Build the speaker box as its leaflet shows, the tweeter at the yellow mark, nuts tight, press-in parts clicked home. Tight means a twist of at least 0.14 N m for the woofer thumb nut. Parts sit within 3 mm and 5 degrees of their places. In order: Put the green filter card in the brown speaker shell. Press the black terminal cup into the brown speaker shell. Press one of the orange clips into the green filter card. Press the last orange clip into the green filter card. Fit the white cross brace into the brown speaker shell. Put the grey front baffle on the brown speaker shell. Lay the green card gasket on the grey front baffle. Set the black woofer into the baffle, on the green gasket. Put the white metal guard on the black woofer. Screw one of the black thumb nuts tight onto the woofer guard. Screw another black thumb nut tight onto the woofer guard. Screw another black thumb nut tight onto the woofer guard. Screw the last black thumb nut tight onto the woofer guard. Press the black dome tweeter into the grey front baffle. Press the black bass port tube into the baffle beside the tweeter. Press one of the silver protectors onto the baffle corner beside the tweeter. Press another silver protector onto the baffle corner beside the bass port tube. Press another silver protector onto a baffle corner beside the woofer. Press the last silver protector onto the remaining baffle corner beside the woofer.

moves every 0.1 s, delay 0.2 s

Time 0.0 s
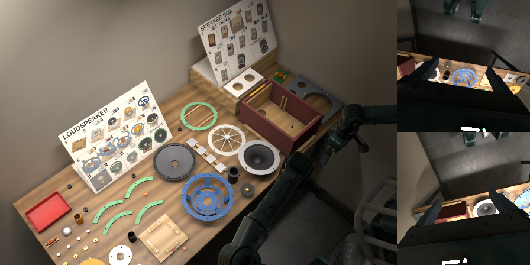C554 R623787441500600501426500433110e698721432 L570773385500600500427500432110e528730324

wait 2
R501499501
R503498504501501501500
R504496506501502502500
R506495507501502502500e509500496
R508494509502502502500e511500494
R509493511502503503500e514501493
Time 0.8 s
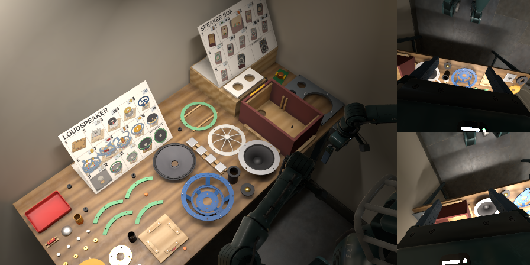C554 R625786442498600502425499434110e700722431 L570773385500600500427500432110e528730324

R511492513502504504500e516503493
R513491514503504505500e519505493
R515491515503504505500e520506492
R516491515503504505500e521508492
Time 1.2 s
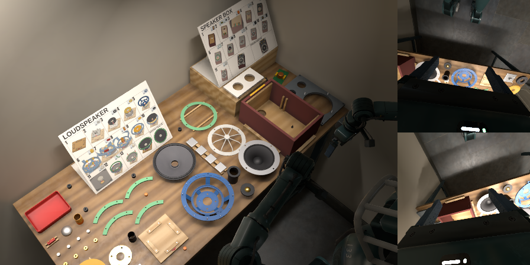C554 R628783447493600505422498437110e705722429 L570773385500600500427500432110e528730324

R517491516503505506500e522510492
R518492516502505506500e523512491
R519493515502504507500e523514491
R518494514502503507500e523517492
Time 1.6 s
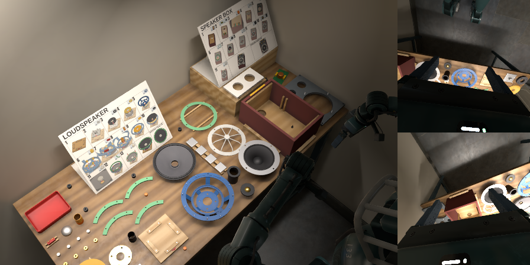C554 R636778455484598510418493443110e717728425 L570773385500600500427500432110e528730324

R517495514502503508500e522519493
R517497514502503508500e522522494
R515498513502502508500e520524496
R512500512501501509500e518527498
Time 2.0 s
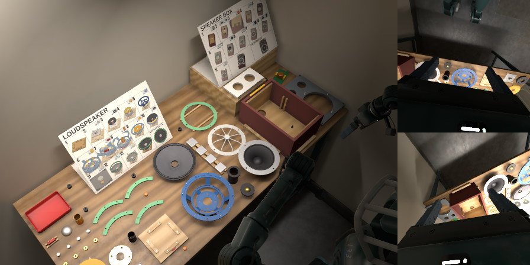C554 R644776461473595513417484447110e727736422 L570773385500600500427500432110e528730324

R509502510501500509500
R505503509501499509500
R501504508501497508500e508530505
R497505507501496508500e504532509
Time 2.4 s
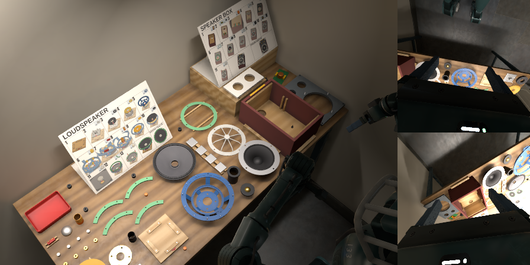C554 R649776466460590515419473447110e734748421 L570773385500600500427500432110e528730324

R492506506501496508500e501530510
R488506504500495507500e497529513
R485507500499494506500e493526515
R481508497497494505500e490522517
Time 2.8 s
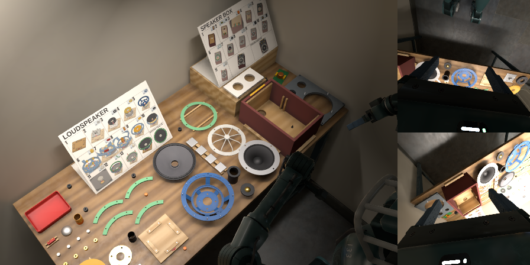C554 R647778469448584513427464442110e735761426 L570773385500600500427500432110e528730324

R478508494495494504500e487518518
R476509491493494502500e483516520
R475510488492494499500e480513521 Le500500500
R475509485492494497500e478508521
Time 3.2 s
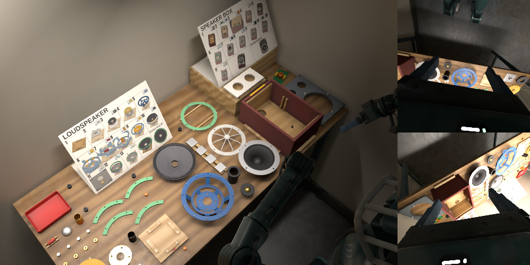C554 R639782467442581503435456438110e729770433 L570773385500600500427500432110e528730324

R474506483492493496500e476502521 Le500499500
R476506483493494494500e476497519 Le501500500
R479504484495494493500e476494516
R482503484497495492500e476490514
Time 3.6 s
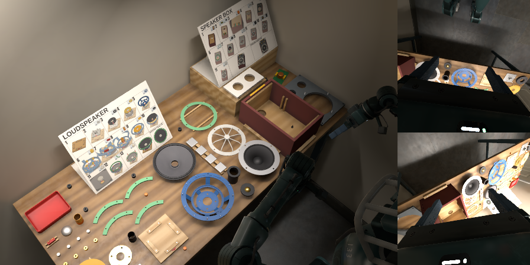C554 R629785461445583490438451438110e721772440 L570773385500600500427500432110e528730324

R484502486498495491500e478484512
R487500488500496490500e477482511
R489499489501497490500e478481509
R493499491502498489500e481479506
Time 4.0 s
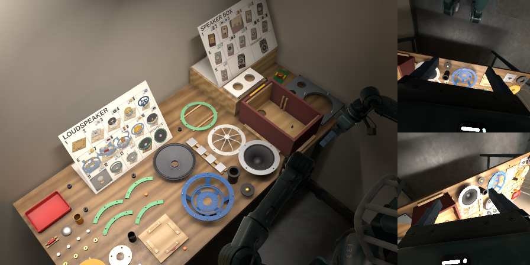C554 R620787454458589481437456435110e709765447 L570773385500600500427500432110e529730324

R495497494503499489500e482477504
R498497496504500490500e485476501
R499497497504500490500e488476499
R501495499504501490500
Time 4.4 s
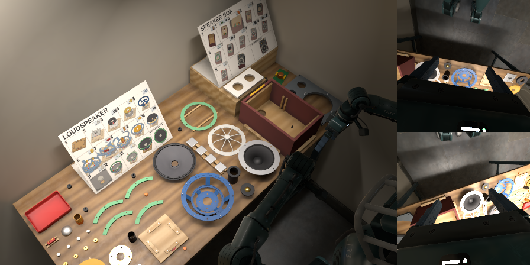C554 R617786451472594482433468433110e703758449 L570773385500600500427500432110e529730324

R503495500505502491500e490479497
R504495501505503492500e493479495
R504494502505503493500e494481495
R504495503504503493500e494483495
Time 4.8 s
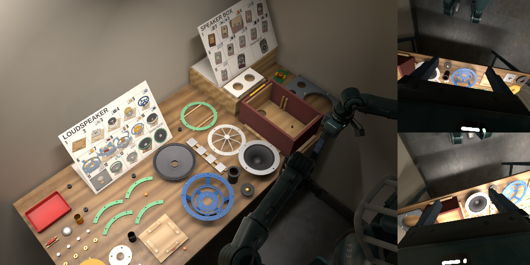C554 R618784450487599490428484432110e697747448 L570773385500600500427500432110e529730324

R504495503504502494500e496485495
R505495502504502495500e497488496
R504495502503502496500e498490496
R503497502502502497500e499492496
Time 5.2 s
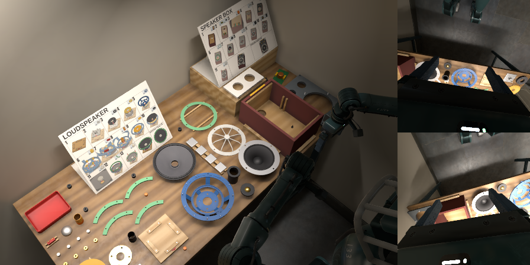C554 R620782451496600497425495435110e695740446 L570773385500600500427500432110e529730324

R502498501
R501498500501501499500
hold
hold
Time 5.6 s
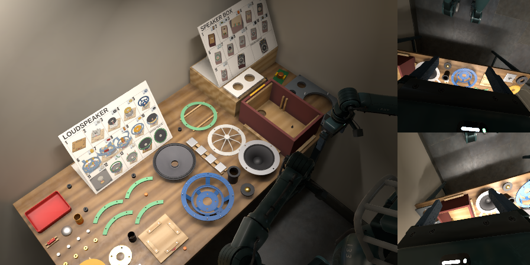C554 R621781452500600499423499436110e694738445 L570773385500600500427500432110e529730324

hold
B502499500
B509495501
B519490501
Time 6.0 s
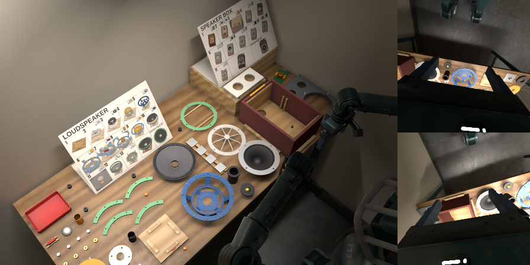C554 R621780452500600500423500437110e694738445 L570773385500600500427500432110e529730324

B530484502
B539479503
B546475504
B551473504
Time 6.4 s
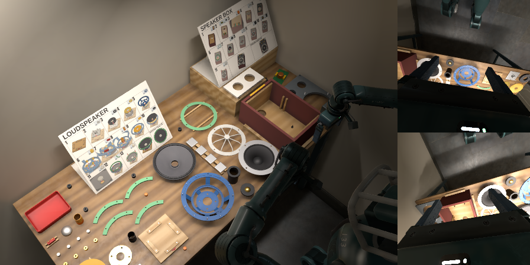C554 R618780462500600500423500436110e692738453 L568773395500600500427500432110e527730332

B556470504
B558469504
B558469504
B554471504
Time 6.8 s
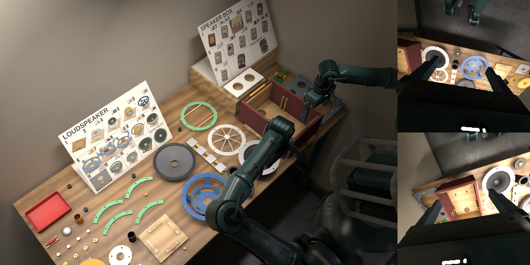C554 R609780490500600500424500435110e682738485 L559773423500600500428500431110e519730361

B550473503
B543477503
B536481503
B526486502
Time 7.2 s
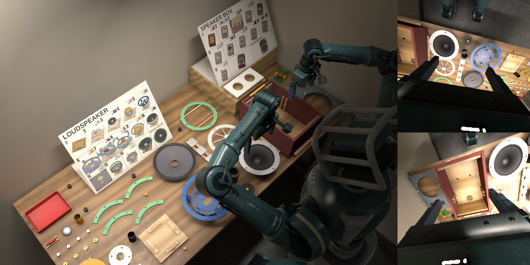C554 R602780512500600500424500435110e676738504 L553773444500600500428500430110e514730379

B516491501
hold
hold
hold
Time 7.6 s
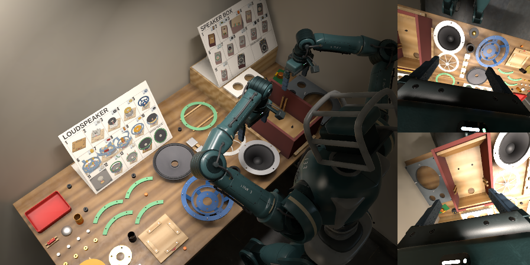C554 R598781523500600500425500434110e671738518 L550773455500600499429500430110e510730392

hold
hold
R501505510501512501460 L488501494500496500500
R502510521502526501460 L475502486500492500500
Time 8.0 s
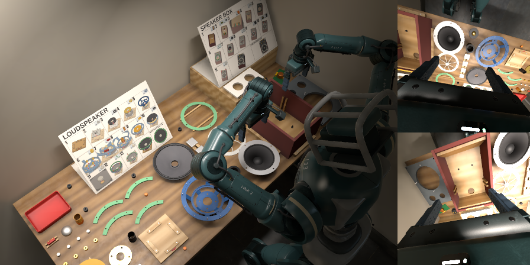C554 R598780522500600500425500434110e671738518 L550773454500600500429500430110e510730392

R502514530502536502460 L463504481500488500500
R503516535502542503460e504504501 L457505479500486500500
R504518538502545503460e503504501 L455505477500485500500
R504518539503546504465e501505502 L453504476500484500500
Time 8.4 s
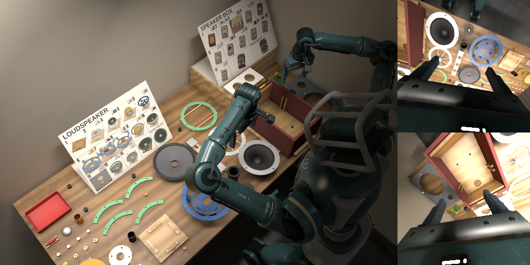C554 R599786534498600502403498478079e673740519 L536774447501600500441500419110e504734380

R504518538503545504500e500509504 L453504476500484500500
R504517537502545504500e499513506 L454504476500485501500
R504517537501545505500e497512506 L455504477500485501500
R503517538501545506500 L457505478500486500500
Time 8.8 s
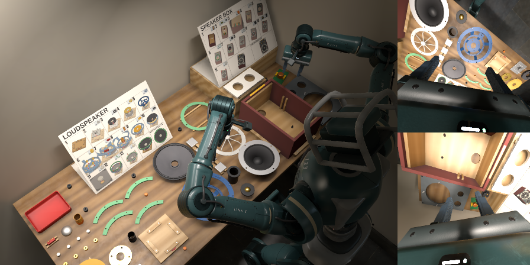C554 R601794551496600507411493545044e672744520 L516776436500600500462500408110e501741365

R503518538502546506500e495513506 L468510483500489500500
R503518538501546506500 L481514490499494501500
R504518538500545507500 L492510496499497501500
R504518538500545508500
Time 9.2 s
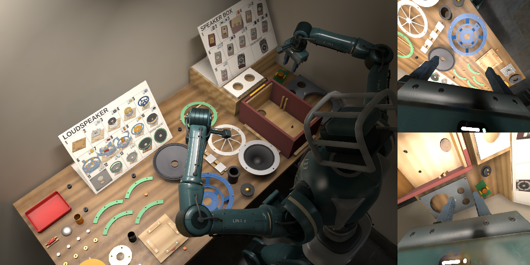C554 R602800565494599511452488587044e671747522 L502780429501600500476501403110e500745357

R503518537501545508500 L500500500
R503518538500545508500
R502520538499545509500
R502523537499544510500e479510505
